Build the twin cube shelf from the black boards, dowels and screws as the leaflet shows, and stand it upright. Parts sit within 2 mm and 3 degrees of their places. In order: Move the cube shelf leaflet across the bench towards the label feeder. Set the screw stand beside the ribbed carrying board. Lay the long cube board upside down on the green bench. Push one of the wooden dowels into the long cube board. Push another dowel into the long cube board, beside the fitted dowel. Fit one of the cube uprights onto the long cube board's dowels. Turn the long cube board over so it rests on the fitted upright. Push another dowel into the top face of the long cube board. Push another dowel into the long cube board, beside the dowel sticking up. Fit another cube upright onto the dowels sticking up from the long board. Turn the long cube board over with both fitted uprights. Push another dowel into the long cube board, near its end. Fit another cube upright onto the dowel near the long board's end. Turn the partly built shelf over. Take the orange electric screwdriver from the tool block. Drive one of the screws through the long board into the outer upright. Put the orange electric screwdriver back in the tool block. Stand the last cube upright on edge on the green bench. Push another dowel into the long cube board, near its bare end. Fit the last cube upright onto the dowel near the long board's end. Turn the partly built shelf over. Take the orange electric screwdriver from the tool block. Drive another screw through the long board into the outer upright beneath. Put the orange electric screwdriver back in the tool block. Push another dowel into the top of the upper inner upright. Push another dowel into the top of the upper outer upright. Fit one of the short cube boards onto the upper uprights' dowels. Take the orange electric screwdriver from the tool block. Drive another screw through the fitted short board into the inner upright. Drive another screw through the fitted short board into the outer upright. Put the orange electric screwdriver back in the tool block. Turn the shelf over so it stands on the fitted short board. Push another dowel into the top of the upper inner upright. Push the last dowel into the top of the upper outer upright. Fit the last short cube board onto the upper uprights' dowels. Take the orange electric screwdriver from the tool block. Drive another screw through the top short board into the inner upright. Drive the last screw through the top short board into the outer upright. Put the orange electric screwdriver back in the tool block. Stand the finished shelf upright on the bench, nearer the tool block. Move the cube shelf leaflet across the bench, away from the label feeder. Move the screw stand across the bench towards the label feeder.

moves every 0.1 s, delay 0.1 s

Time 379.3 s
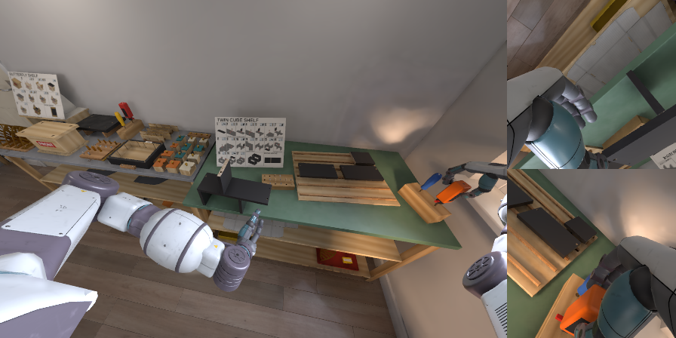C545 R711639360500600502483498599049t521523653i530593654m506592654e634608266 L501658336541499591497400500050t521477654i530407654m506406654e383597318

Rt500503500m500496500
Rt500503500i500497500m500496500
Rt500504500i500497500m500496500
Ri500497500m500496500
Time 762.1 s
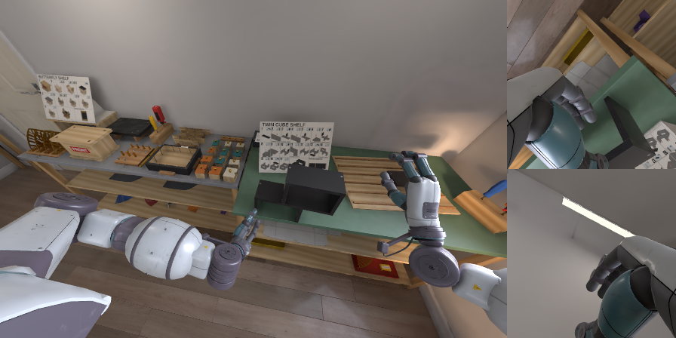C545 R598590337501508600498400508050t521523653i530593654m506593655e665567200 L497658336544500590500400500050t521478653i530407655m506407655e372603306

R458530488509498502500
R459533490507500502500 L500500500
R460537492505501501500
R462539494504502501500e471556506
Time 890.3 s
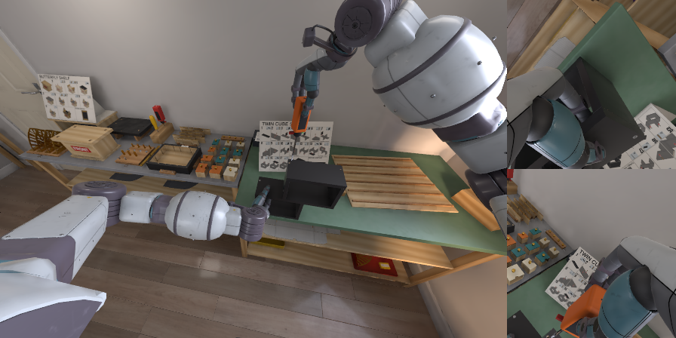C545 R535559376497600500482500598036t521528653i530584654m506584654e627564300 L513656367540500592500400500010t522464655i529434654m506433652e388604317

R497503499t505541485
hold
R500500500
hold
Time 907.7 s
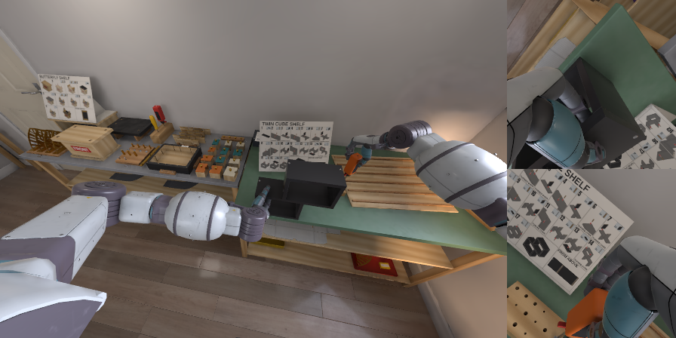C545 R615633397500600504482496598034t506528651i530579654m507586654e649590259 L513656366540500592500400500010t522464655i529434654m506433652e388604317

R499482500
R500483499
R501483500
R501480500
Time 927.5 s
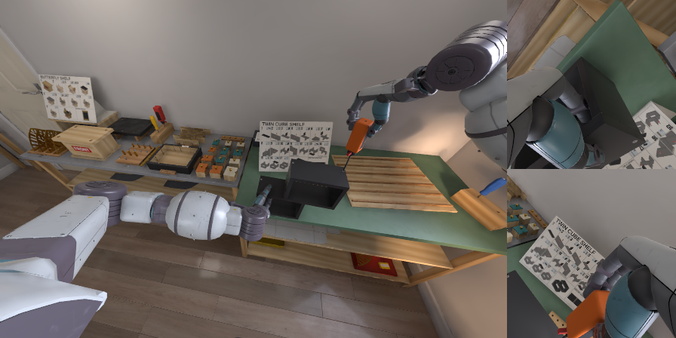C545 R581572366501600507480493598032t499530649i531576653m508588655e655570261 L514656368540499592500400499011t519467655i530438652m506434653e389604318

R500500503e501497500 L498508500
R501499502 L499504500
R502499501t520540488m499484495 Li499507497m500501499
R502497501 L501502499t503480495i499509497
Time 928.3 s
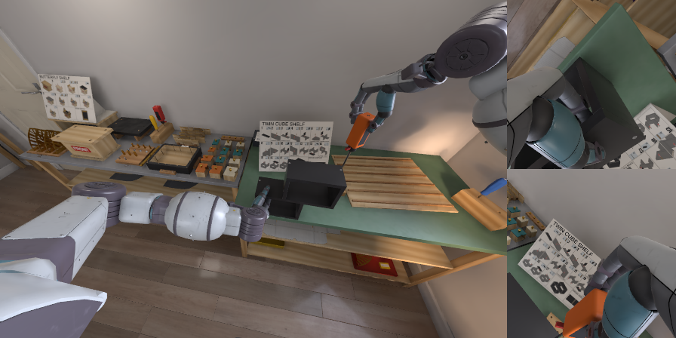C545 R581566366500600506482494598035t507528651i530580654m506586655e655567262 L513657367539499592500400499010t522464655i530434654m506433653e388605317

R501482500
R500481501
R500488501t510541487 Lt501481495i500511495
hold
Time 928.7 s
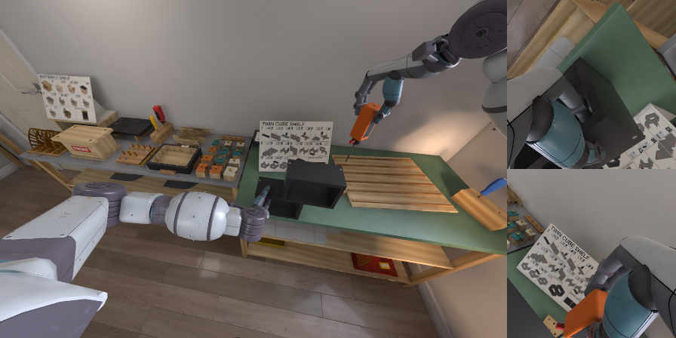C545 R581559366500600506482494598034t505529651i529579654m506587655e654564264 L513657367539499592500400499010t522464655i530434654m506433653e388605317

hold
Rt512539488i500477491
R500501500
hold
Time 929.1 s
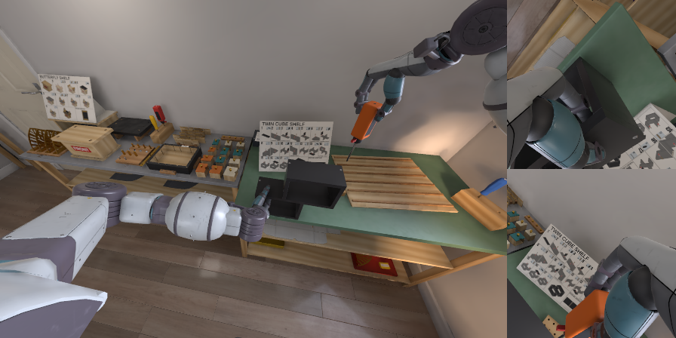C545 R581558366500600506482494598033t502529650i530579654m506587655e654564265 L513657367539499592500400499010t522464655i531434654m506433653e388605317

R500502500t511539488
R501503501
Lt500482495
hold
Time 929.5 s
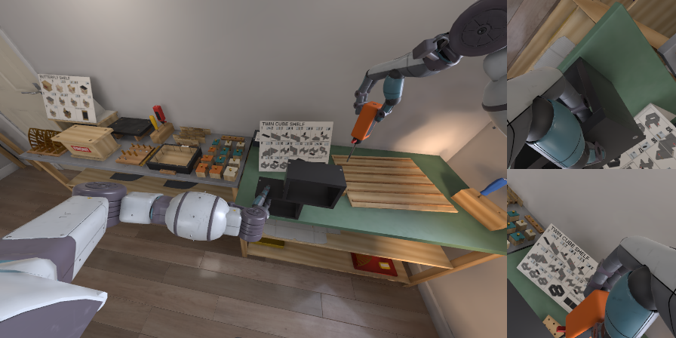C545 R581559366500600506482494598033t500530650i530578653m507588655e654564265 L513657367539499592500400499010t522464655i531434654m506433653e388605317

Li499512495m500502500
hold
R500494500 L500502499
R500480500 L500501499
R500474500 L500500499
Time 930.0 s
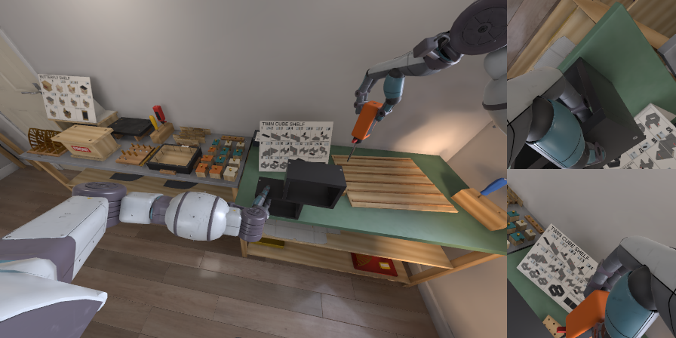C545 R581557366500600506482494598033t500530649i530578653m507588655e654564265 L513657367540499592500400499010t522465655i531435653m506433653e388605317

R500483500t512538490m500484495
Lt499482495i499510496
hold
Li499512495
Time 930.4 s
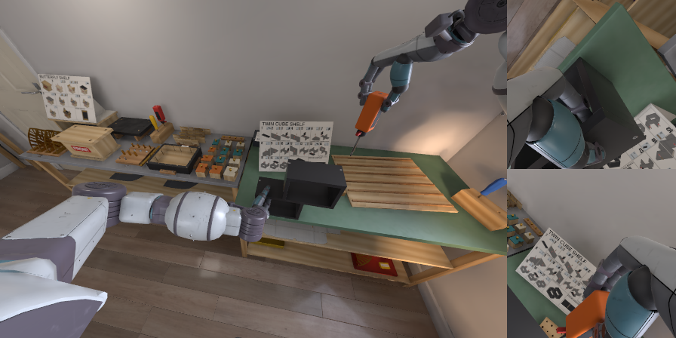C545 R581552366500600506482494598032t499530649i530577653m507588655e653561268 L513657367540500592500400500010t521464654i531434654m506433653e388605317

hold
hold
hold
R500499499
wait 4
L499500500
L498500500 B500498500
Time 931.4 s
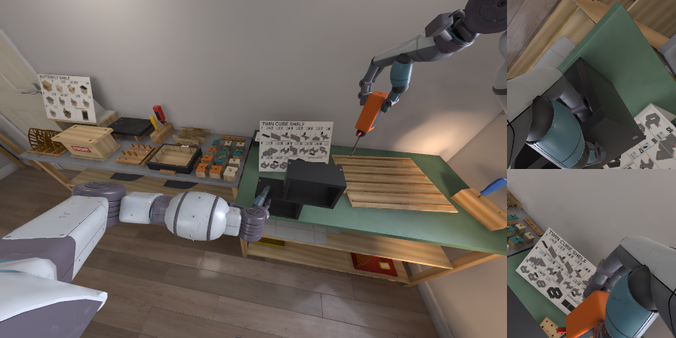C545 R581552366500600506482494598032t498530650i530577653m507588655e653561268 L513657367540500592500400500010t521464654i531435654m506433653e388605317

L497500500 B500497500
L496500500 B500496500
L496501500 B500495500
L494501500 B500494500
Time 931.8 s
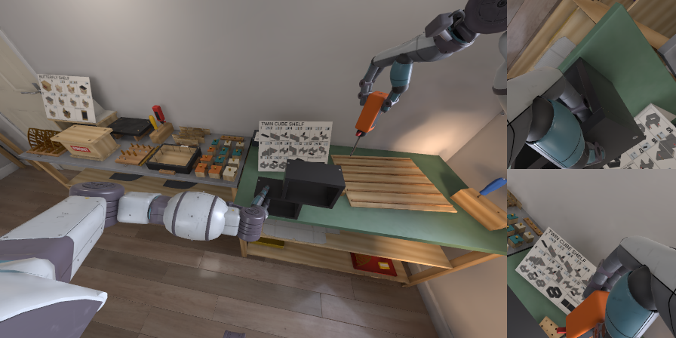C545 R581552366500600506482494598032t498530650i530577653m507588655e653561268 L511657367540500592500400500010t521464654i531435654m506433653e386604316

R500499500 L494500500 B500493500
L493500501 B500493500
L492500501 B500492500
L491500501 B500491500
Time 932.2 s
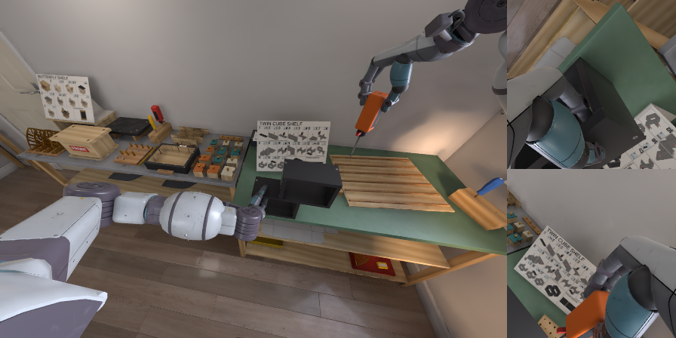C545 R581552366500600506482494598032t498530650i530577653m507588655e653561268 L508657368540500592500400500010t521464654i531435654m506433653e384603315

L490501501 B500490500
L489501501 B500489501
L488500501 B500488501
L488500502 B501487500
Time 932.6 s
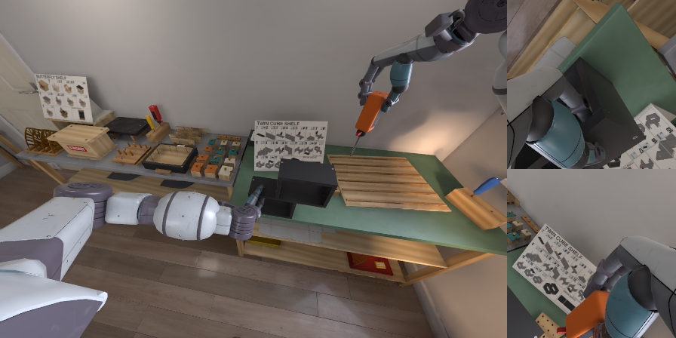C545 R581552366500600506482494598032t498530650i530577653m507588655e653561268 L504657368540500592500400500010t521464654i531435654m506433653e380601314

L487501502 B501487500
Rt514538489i499480492m500483494 L486501502 B500486500
L486500502m500503498 B500485500
L485500502 B500485500
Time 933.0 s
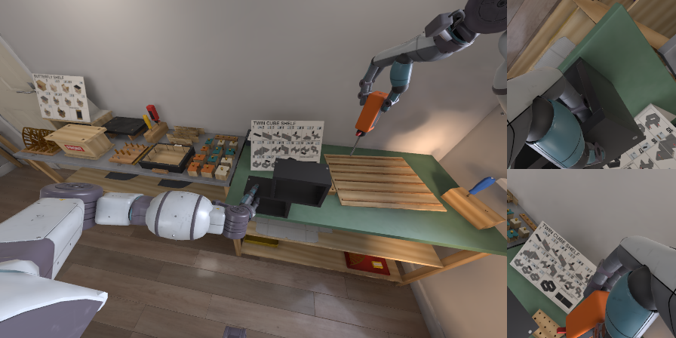C545 R581552366500600506482494598032t498530649i530577653m508588655e653561268 L498657369540500592500400500010t521465654i531435654m506433653e375599311

L485500502 B500484500
L484500503 B500484500
L484500503 B500483500
L484500502 B500483501
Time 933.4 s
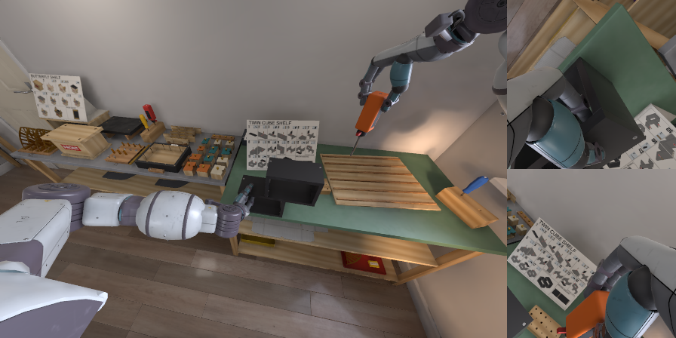C545 R581552366500600506482494598032t498530649i530577653m508588655e653561268 L492657370540500592500400500010t521464654i531435654m506433653e370596308

L483500502 B500483501
L483501503e487490495 B501482500
L482501503 B501482500
L482500503 B500482500
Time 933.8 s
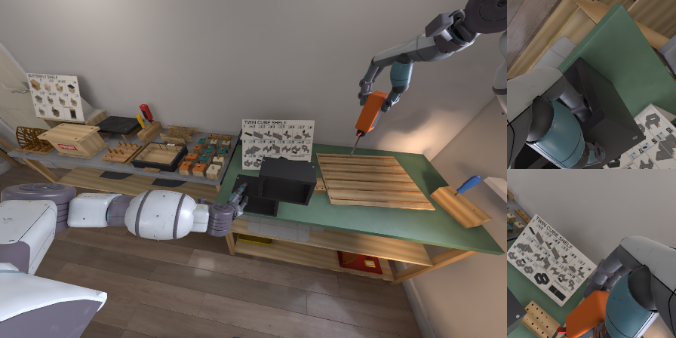C545 R581551366500600506482494598032t498530649i530577653m508588655e652561268 L486657371540499592500400500010t521465654i531435653m506434653e365593306

L483500503 B500482500
L482500503 B500482500
L482500503 B500481500
L482500503 B500481501
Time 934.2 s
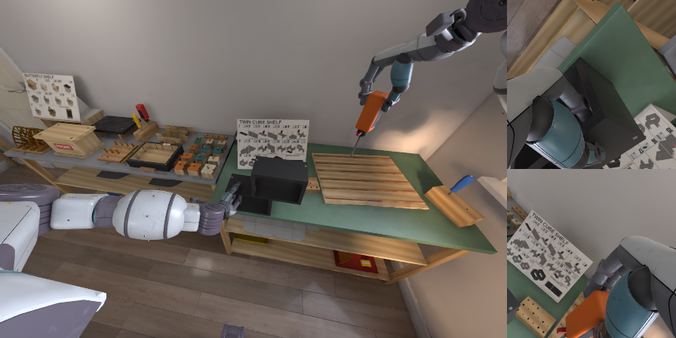C545 R581551365500600506482494598032t498530649i530577653m508588655e652561268 L478657372540500592500400500010t521465654i531435653m506434653e359589303

L483500503 B501482501
L483500503 B501482500
L482500503i498510496 B500482500
L483500503 B500482500
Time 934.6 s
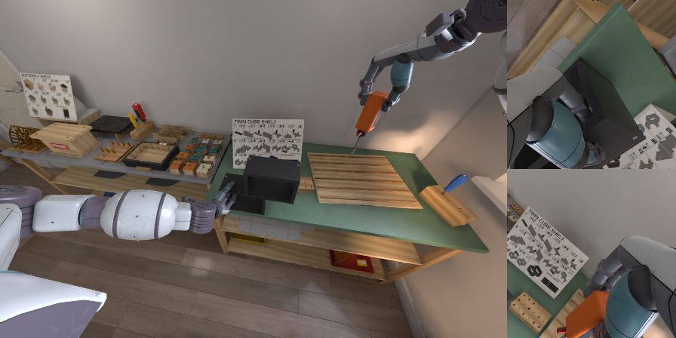C545 R581551365500600506482494598032t498530649i530577653m508588655e652561268 L471656373540500592500400500010t521465654i531435653m506434653e354586299

L484500502i499511495m500502499 B500483500
L484501502 B500483500
L484501503 B500483500
L485501502 B500484500
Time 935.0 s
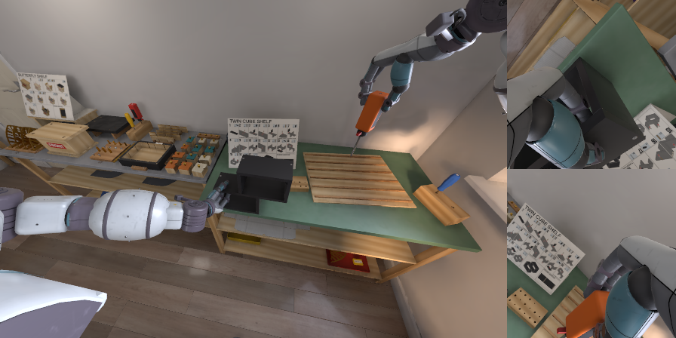C545 R581551366500600506482494598032t498530649i530577653m508588655e652561268 L464656375540500592500400500010t521465654i530435653m506433653e350583295

L485500502 B500485500
L486500502 B500485500
L486501502 B501485501
L487501502 B501486501
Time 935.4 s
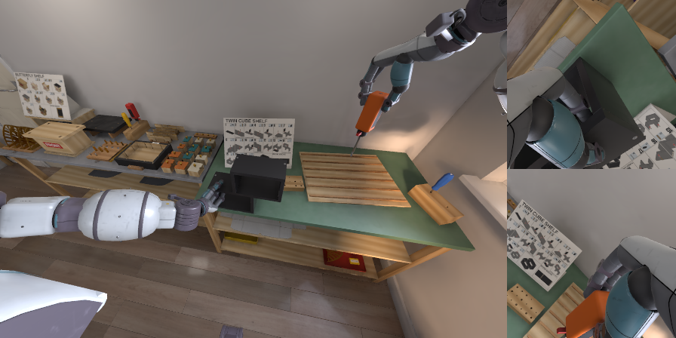C545 R581551365500600506482494598032t498530649i530577653m508588655e652561268 L458656375540500592500400500010t521465654i530435653m506433653e347580291

L488501502 B500487500
L488501502 B500488500
L489500502 B500488500
L490500502 B500489500
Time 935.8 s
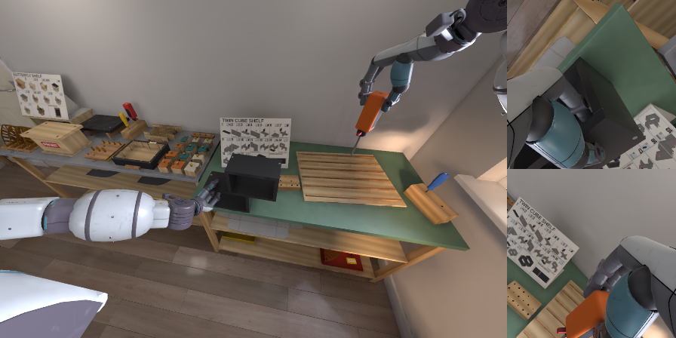C545 R581551366500600506482494598032t498530649i530577653m508588655e652561268 L453656376540499592500400500010t521465654i530435653m506434653e344577289

L491500501 B500490500
L492501501 B500491500
L493501501 B500492500
L493500501 B500493500
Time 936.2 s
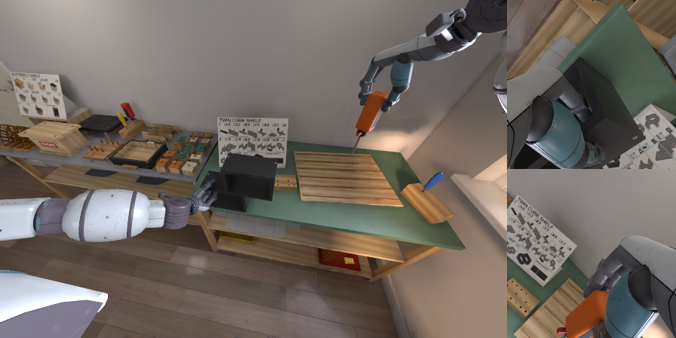C545 R581551366500600506482494598032t498530649i530577653m508588655e653561268 L448656377540499592500400500010t521465654i530435653m506434653e342575286

L495500501 B500493500
L495501501 B500494500
L496501500 B500495500
L497500500 B500497500
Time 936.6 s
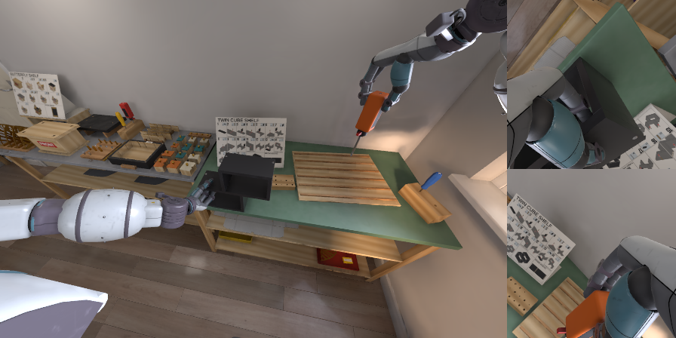C545 R581551366500600506482494598032t498530649i530577653m508588655e653561268 L446656377540500592500400500010t521465654i530435653m506434653e341574285

B500498500
L499501500 B500498500
hold
hold
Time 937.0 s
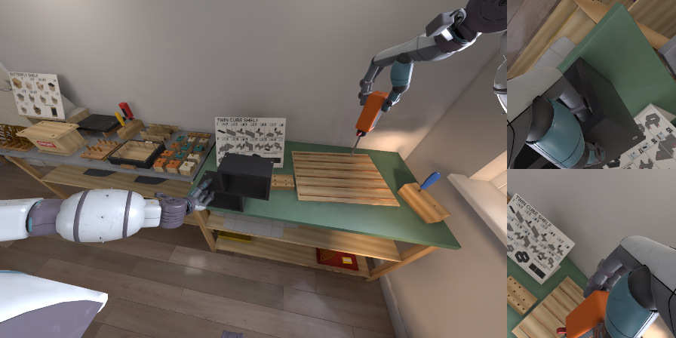C545 R581551366500600506482494598032t498530649i530577653m508588655e653561268 L446656378540499592500400500010t521465654i530435653m506434653e341574284

hold
hold
R500499500 L500500500
R505502500t516538490m499483494 L500500501
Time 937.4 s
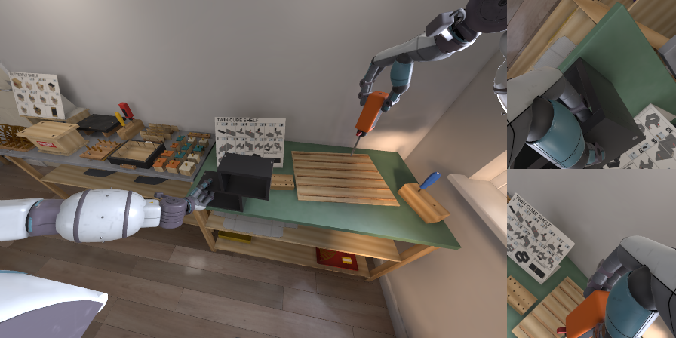C545 R581551366500600506482494598032t498530649i530577653m508588655e653561268 L445656378540500592500400500010t521465654i530435653m506434653e341574284

R512505499500501500500 L500501502
R524510499500502500500
R533514499500503500500
R542519499500504500500
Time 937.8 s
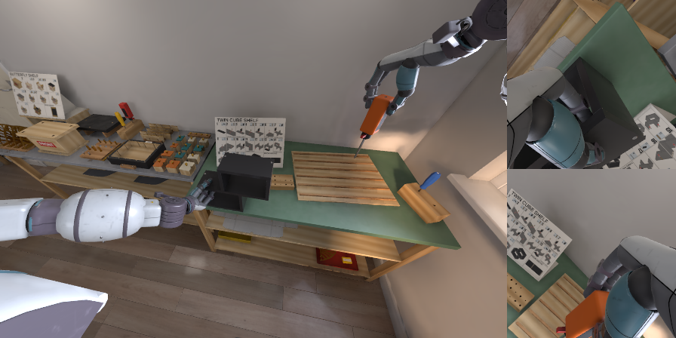C545 R589555365500600506484494599032t499530650i530577653m508588655e656563261 L445656378540499592500400500010t521465654i530435653m506434653e341574284

R547520499501505500500
R550522498501505500500
R550522498500505500500
R550522498500505500500
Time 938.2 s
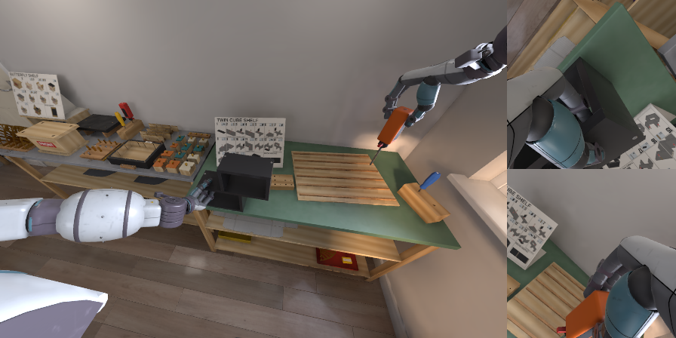C545 R606563365500600507490493599032t499530650i530577653m508588655e660564250 L445656378540500592500400500010t521465654i530435653m506434653e341574284

R549522499501505500500e510495465
R549523498501505499500
R549523498500505499500
R549523498500505500500
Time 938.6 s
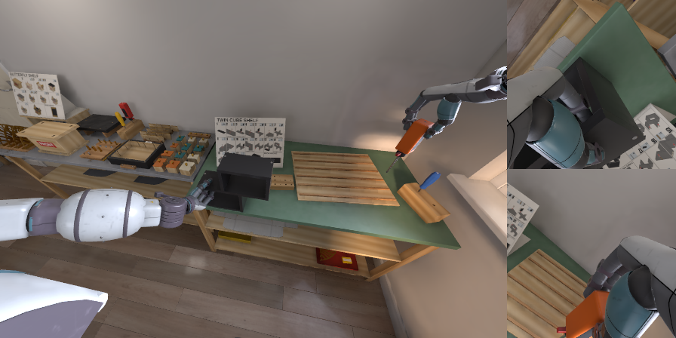C545 R627573364501600507497493600032t499530650i530577653m508588655e664563236 L445657378540500592500400500010t521465654i530435653m506434653e341574284

R549522499501505500500t514538489i500481493m499483494
R550522498501505500500
R549522498500505499500
R549522498500505499500
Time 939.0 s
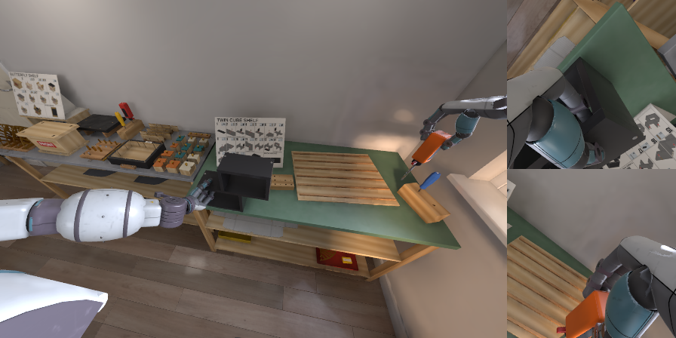C545 R647583364500600508504492600032t499530650i532577653m508588655e666562226 L445657378540500592500400500010t521465654i530435653m506434653e341574284

R549522499501505500500
R549522499501505500500
R549522498501505499500e501497492
R549522498500505499500e501498494
